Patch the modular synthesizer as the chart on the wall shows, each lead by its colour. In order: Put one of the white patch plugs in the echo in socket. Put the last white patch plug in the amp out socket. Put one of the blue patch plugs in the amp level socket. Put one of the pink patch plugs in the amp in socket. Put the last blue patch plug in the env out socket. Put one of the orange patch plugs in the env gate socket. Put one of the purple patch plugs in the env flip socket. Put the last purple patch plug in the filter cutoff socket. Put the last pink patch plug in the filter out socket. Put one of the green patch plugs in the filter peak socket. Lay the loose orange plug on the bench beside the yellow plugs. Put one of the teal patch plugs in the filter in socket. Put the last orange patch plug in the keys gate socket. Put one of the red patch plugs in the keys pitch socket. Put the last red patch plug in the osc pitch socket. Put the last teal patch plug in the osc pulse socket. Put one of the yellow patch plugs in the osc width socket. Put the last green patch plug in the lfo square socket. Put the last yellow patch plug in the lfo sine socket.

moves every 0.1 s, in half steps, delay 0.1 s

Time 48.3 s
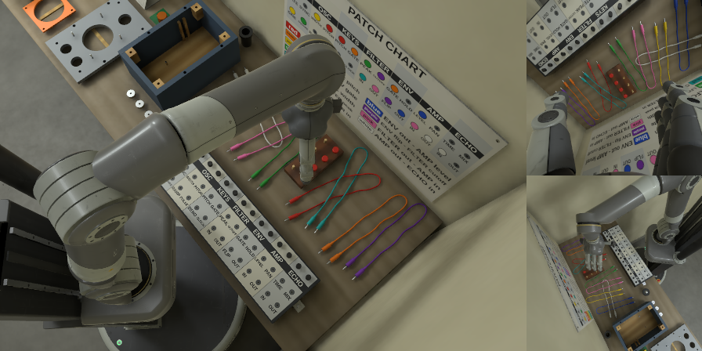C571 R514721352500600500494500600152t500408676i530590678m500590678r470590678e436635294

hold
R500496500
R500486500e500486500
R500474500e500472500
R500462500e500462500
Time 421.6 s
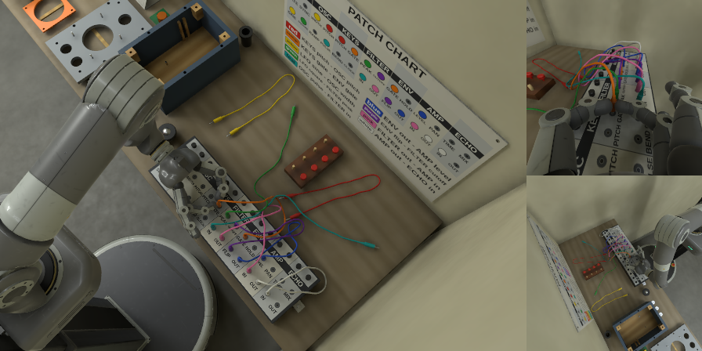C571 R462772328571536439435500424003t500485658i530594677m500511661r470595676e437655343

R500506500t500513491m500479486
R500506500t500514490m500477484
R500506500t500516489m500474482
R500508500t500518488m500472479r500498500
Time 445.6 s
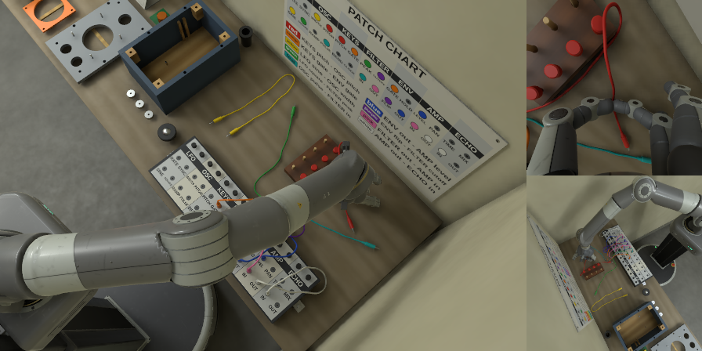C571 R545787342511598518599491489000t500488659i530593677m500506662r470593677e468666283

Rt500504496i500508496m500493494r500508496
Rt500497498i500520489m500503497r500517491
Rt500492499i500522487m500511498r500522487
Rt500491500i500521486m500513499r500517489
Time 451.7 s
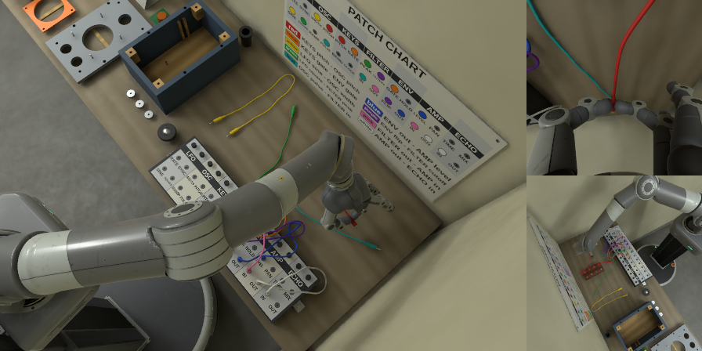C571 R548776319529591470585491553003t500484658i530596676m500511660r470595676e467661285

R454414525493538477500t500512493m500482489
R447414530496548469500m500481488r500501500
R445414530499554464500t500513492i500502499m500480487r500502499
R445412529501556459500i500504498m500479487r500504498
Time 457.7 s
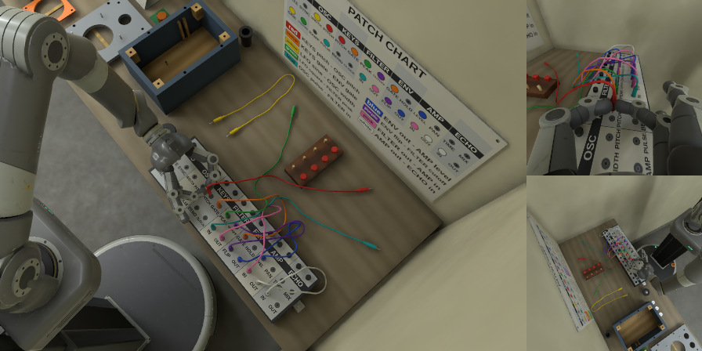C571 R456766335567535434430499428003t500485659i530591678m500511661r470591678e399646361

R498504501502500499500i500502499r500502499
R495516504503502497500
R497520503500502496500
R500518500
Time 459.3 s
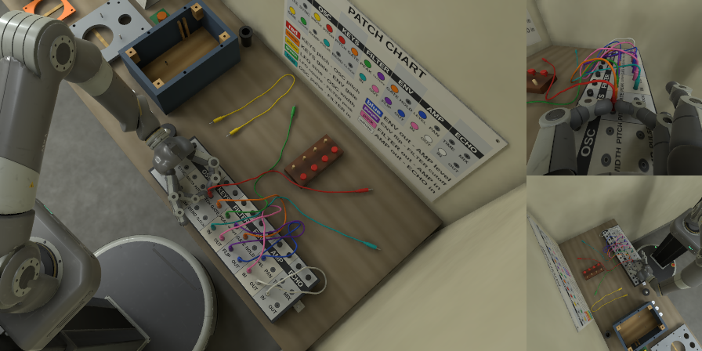C571 R456773336567535434430500429003t500485659i530595676m500511661r470597675e399652364

R500510500
hold
hold
R500500500500500500500
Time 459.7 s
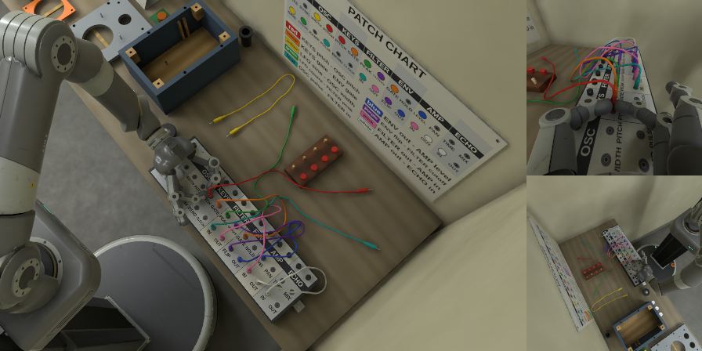C571 R456773336566535434430499429003t500485659i530595676m500511661r470598675e400653364

hold
hold
hold
hold
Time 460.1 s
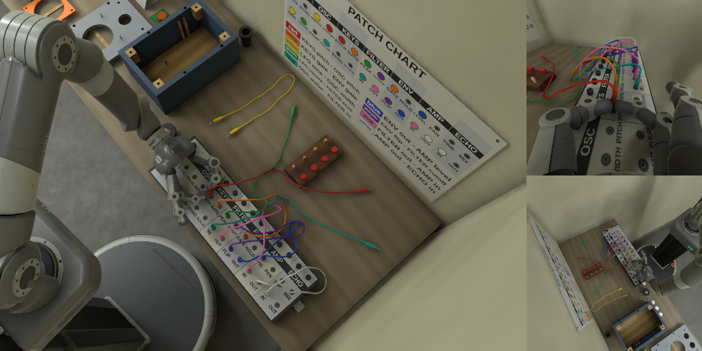C571 R456773336566535434430498429003t500485659i530595676m500511661r470597675e400652363

Rt500518487m500472480
Rt500509494m500486491r500499501
Rt500499500m500499500r500500501
Rt500498500m500502500r500499500
Rt500497500m500503500r500499500
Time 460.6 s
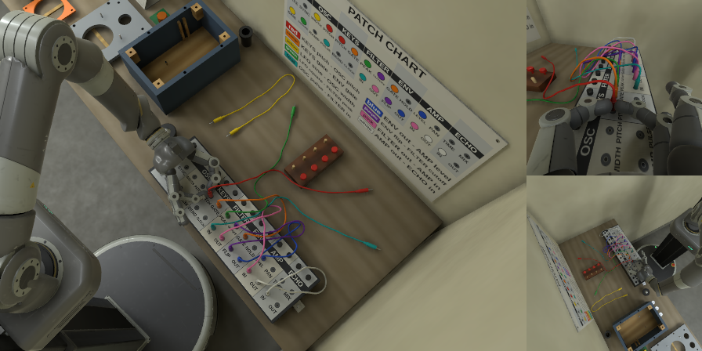C571 R456773336566535434430498429003t500484659i530595676m500510661r470599675e400652364

Rt500496500m500505500r500500499
Ri500510495m500506500r500506497
Rt500499499i500519490m500504499r500516490
Ri500519488r500517489
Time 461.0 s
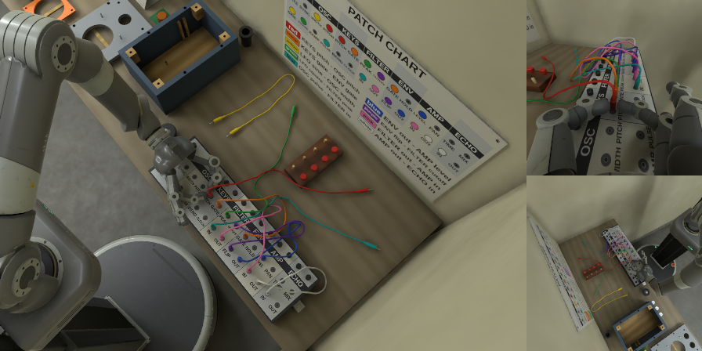C571 R456773336566535434430499429011t500481659i530597675m500515661r470600674e400652364

Ri500514490r500517488
Ri500511491
R503498497503500501500i500509493r500507495
R504494494508502503500i500506495m500499500r500504497
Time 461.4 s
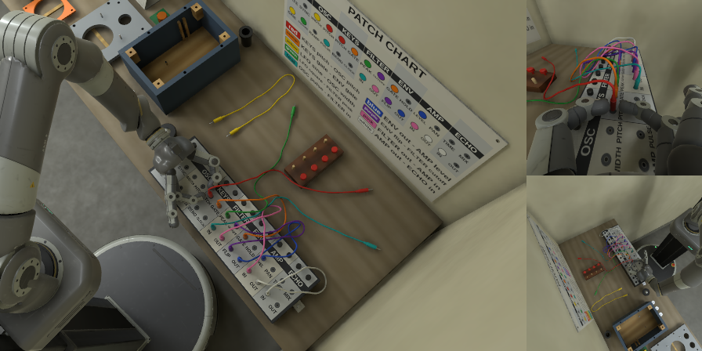C571 R456773336566535434430499429013t500481658i530618662m500517660r470620661e399652364

R508488493510502504500r500502498
R508482493511500506500r500501499
R506486493509500507500i500501499
R503494497
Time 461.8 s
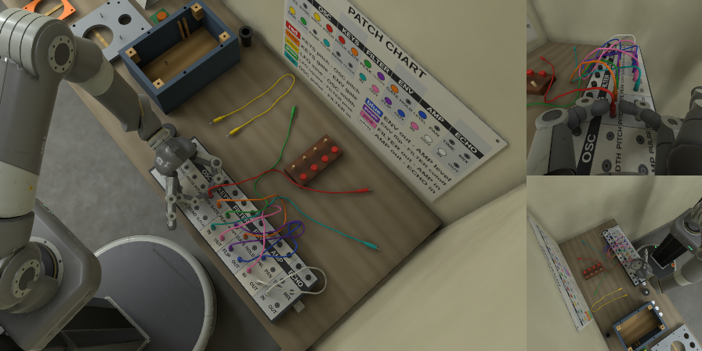C571 R457771334565542436429502429012t500481658i530624658m500516660r470624658e402646360

hold
hold
Rt500501500m500499500
Rt500505500m500495500
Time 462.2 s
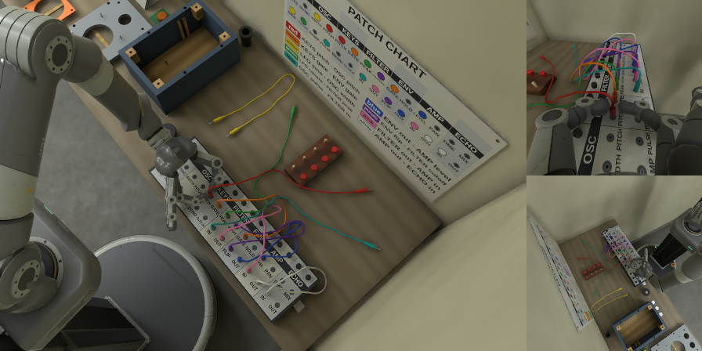C571 R457770334564544437429502430012t500481658i530624657m500516660r470625657e403644358

hold
Rt500505500m500495500
Rt500504500m500495500
Rt500503498i500499501m500494497r500499501
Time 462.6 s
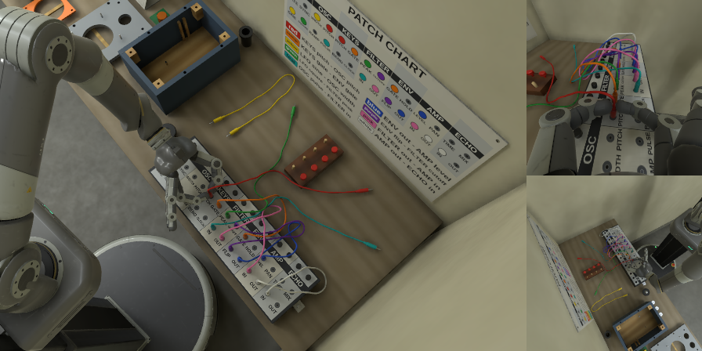C571 R457770334564544437429502430004t500485658i530624657m500512660r470625657e403644358

Rt500510493i500494505m500483489r500494505
Rt500517489i500493506m500473481r500493506
Rt500517489i500492506m500472480r500492506
R500502500i500492506r500492506
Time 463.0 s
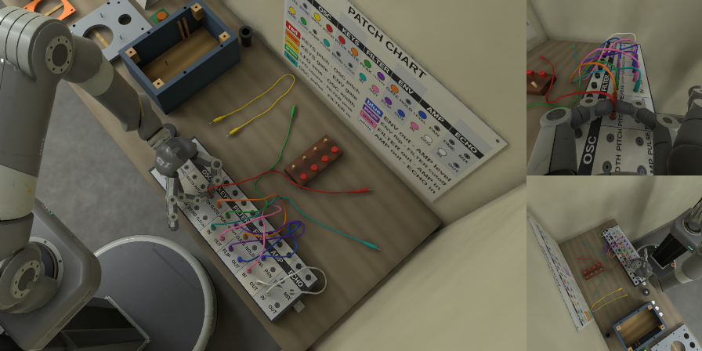C571 R457770334564544437429502430000t500487657i530620661m500510659r470620661e403644358

R500506500i500492506r500492506
R500510500i500492505r500492505
R500514500i500492505r500492505
R500516500i500492505r500492505
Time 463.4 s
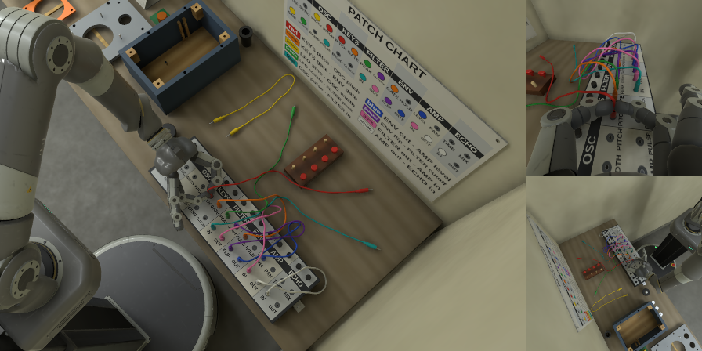C571 R457771334564544437429502430000t500487657i530610668m500510659r470610668e403644359

R500516500i500492505r500492505
R500514500i500492504r500492505
R498518501i500493503r500494503
R498518501
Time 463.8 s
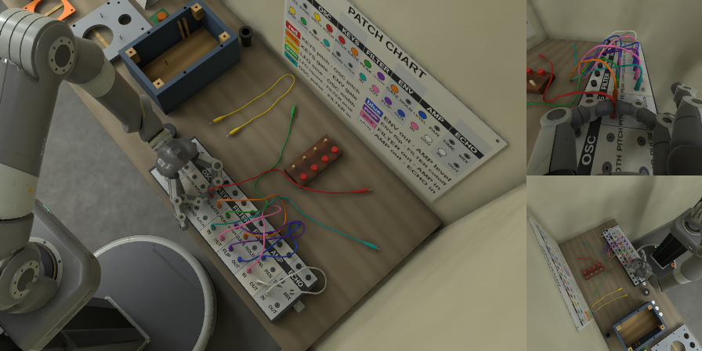C571 R458772334564544437429502429000t500487656i530600674m500510659r470601674e403646359

R498518501i500497502r500498501
R498514501i500498501m500473482r500497501
R498506501
R498502501
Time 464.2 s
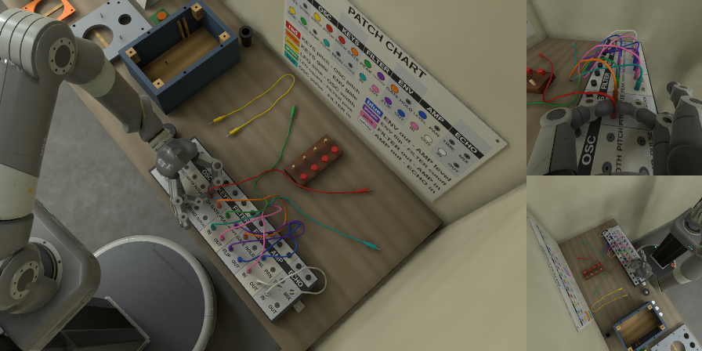C571 R458772334564544437429502429000t500487656i530596676m500510659r470599674e403646359

Rr500496501
hold
hold
R500500500500500500500
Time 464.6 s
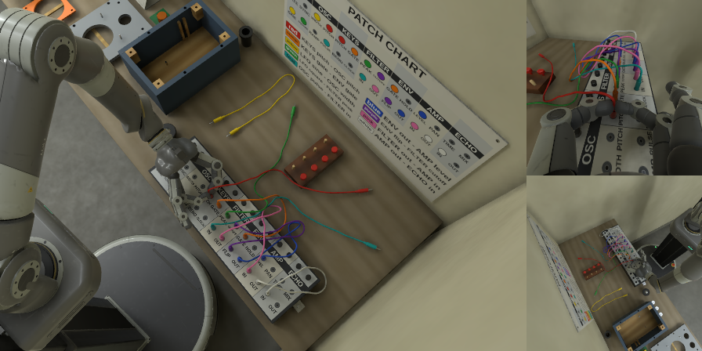C571 R458772334564544437429502430000t500487656i530595676m500510659r470596675e403645359

hold
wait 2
Rr500498501
Rt500511493i500507497m500480487r500502499
Rt500499499i500517491m500497496r500515492
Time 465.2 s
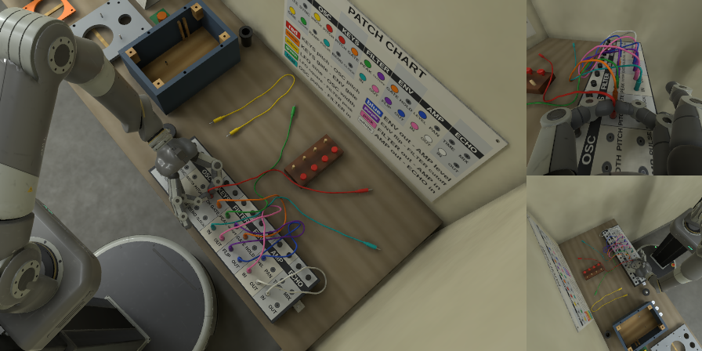C571 R458772334564544437429501430000t500487657i530595676m500510659r470596675e403645359

Rt500489502i500525484m500511500r500524486
Rt500488503i500522484m500514501r500519488
Rt500488503i500514489m500514502r500513491
Rt500494500m500506501r500508493
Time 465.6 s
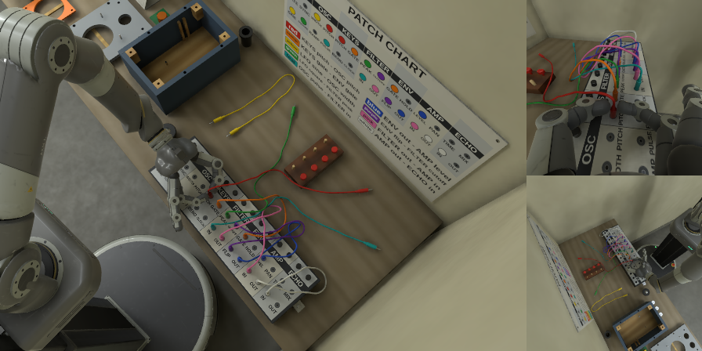C571 R458772334564544437429502430015t500480658i530618662m500518659r470616664e403645359

Rt500498499m500501500
Rm500499500
R489492511t500501500r500503497
R478482522r500503497
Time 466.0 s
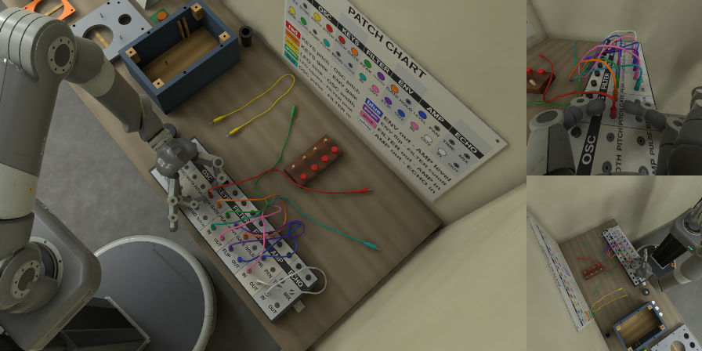C571 R458772334564544437429502430026t500474658i530624657m500523660r470620661e403645359

R472462528r500503497
R480442530
R503420529500496500500r500503497
R529408525500490504500r500503497
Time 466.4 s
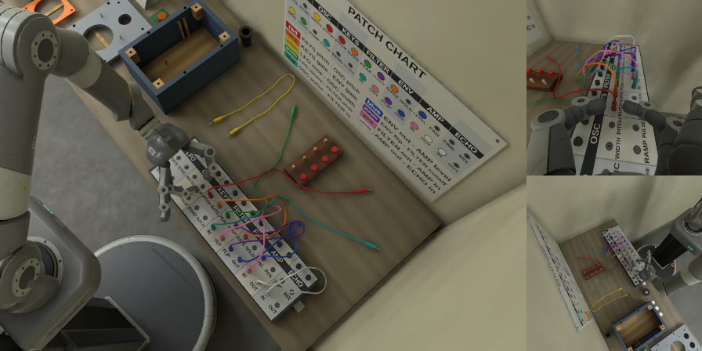C571 R453764340564544437429502429025t500475658i530624657m500523660r470618663e398639356

R552422516501474513500r500503497e517420424
R564444509504456520500
R571456504505448524500r500505496
R573460505503446523500r500506495
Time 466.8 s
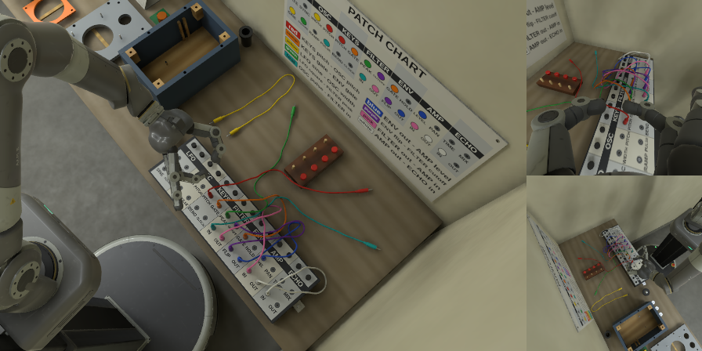C571 R463747344571552451445497417025t500475658i530624657m500523660r470615665e400621340

R581468504498444522500
R588480504496444521500r500505496
R584496501490444519500r500505496
R577512497486444519500r500505496
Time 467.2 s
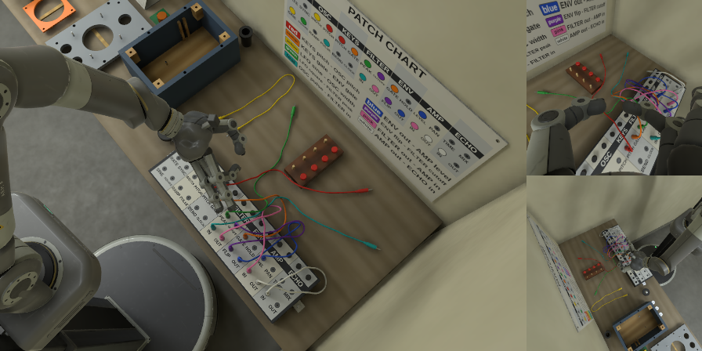C571 R481740346575564481484489402025t500475658i530624657m500523660r470619662e405609320

R569524496484446519500r500503497
R564530492481446518500
R560536489481446516500
R557538492481446516500r500501499
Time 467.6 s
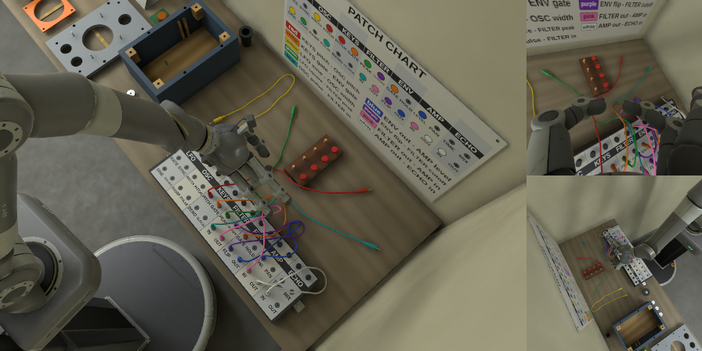C571 R497744346569573502527477407025t500475658i530624657m500523660r470624658e412609311

R555538493480446514500
R555536491479446513500
R552536490478446511500
R551536493478446509500
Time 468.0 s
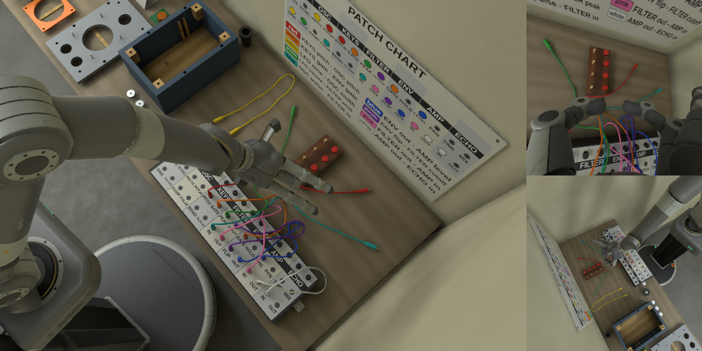C571 R509752345557581515564468431025t500475658i530624657m500523660r470624657e424613307

R550534495478446509500
R547532494477446507500
R547530494476446505500
R545528495476448505500
